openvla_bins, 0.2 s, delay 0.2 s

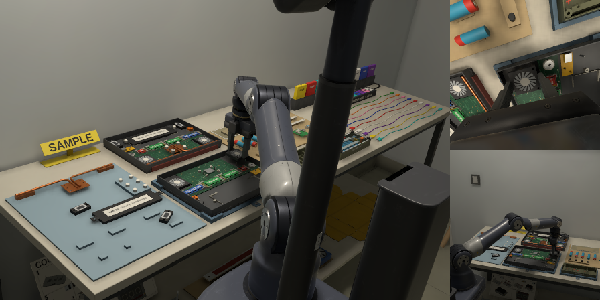R 42 2 1723, -11 89 44, 72 37 -58, 55. Base. Camera 809, 10 -89 -44

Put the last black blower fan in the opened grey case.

128 129 128 128 128 128 108 128 128 128
